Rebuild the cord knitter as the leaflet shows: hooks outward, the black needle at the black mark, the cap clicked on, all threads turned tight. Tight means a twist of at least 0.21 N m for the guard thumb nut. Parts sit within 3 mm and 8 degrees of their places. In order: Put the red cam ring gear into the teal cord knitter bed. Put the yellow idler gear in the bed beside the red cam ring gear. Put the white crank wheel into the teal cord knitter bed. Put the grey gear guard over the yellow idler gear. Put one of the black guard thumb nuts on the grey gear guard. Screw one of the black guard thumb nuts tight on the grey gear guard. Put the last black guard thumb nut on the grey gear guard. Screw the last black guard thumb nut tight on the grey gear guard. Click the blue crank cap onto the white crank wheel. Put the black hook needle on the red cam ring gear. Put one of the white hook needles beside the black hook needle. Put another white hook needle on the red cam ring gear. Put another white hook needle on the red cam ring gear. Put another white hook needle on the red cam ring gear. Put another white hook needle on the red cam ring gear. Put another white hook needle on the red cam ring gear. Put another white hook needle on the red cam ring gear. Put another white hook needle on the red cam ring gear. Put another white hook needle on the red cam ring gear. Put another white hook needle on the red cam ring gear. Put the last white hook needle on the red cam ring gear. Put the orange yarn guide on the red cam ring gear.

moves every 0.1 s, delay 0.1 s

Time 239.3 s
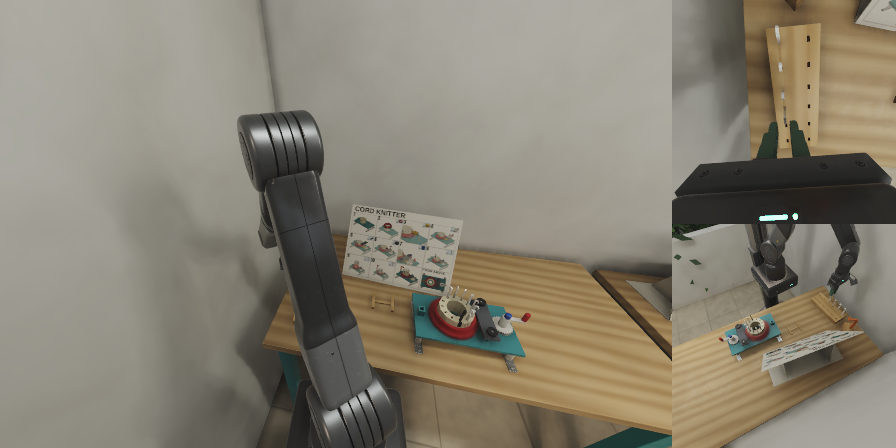C535 R469658385500600500600500496016e480526330

hold
hold
R502499499
R503499499
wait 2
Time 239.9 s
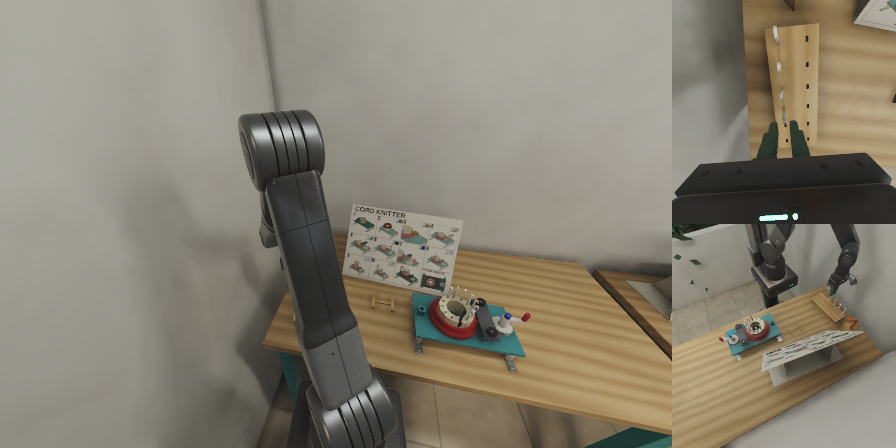C535 R470658385500600500600500495016e481526330

hold
R500508500
R500517500
R500519499
R500515499
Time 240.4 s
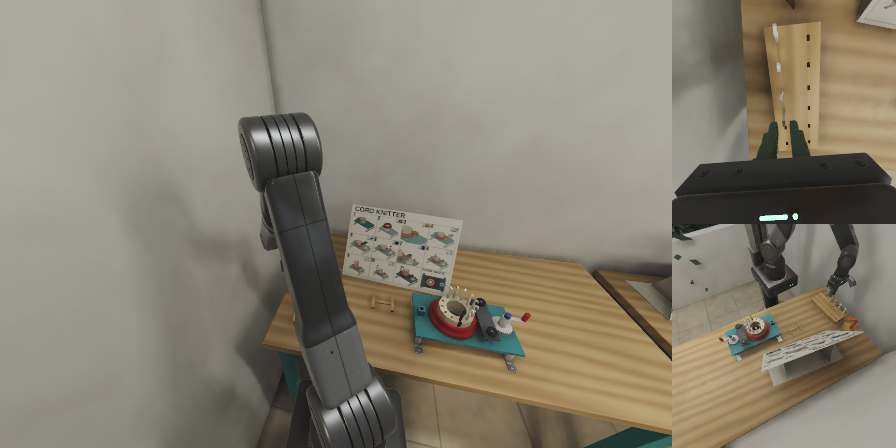C535 R469662385500600500600500495016e479527333

R501511499
R501508499
R501505499
R500504499
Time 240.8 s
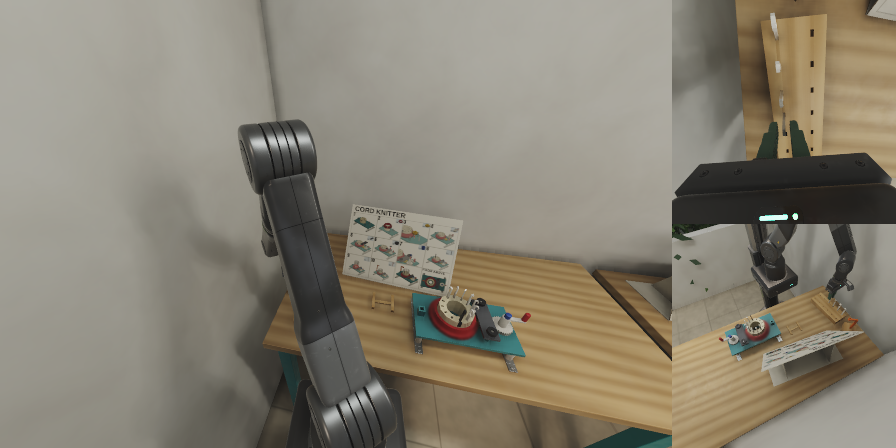C535 R469667385500600500600500495016e477530336

hold
R501500499
R501499499501500500484
hold
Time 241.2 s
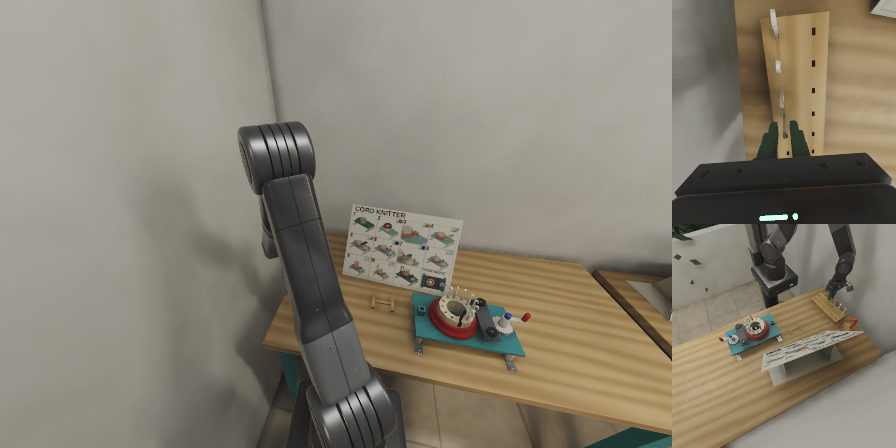C535 R469669385500600500600500495016e477531337

R501499499500500500500
hold
hold
hold
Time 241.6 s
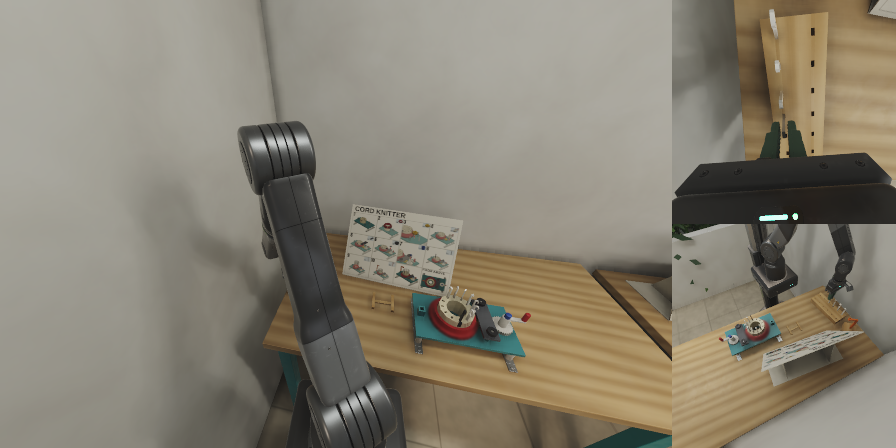C535 R469668385500600500600500495004e477531337

hold
hold
R500487499
R501474499
R503463498500502500500
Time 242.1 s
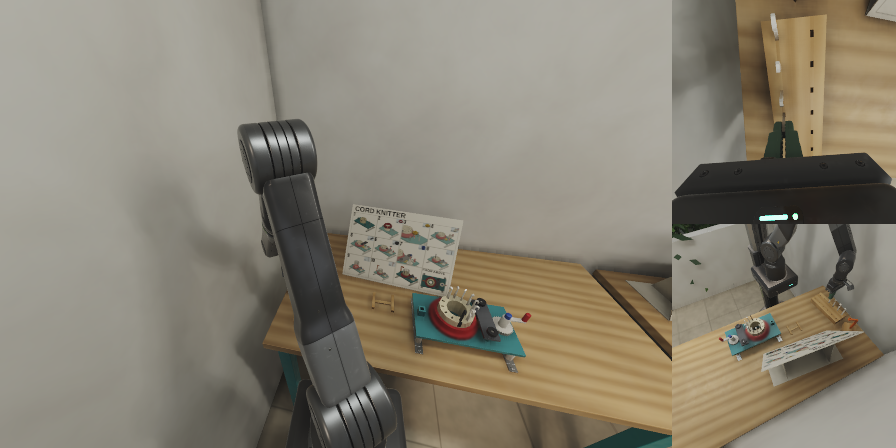C535 R469665385500600500600500495004e477530336

R508459498500505500500
R521458496500510500500
R535461494500515500500
R545469492500520500500
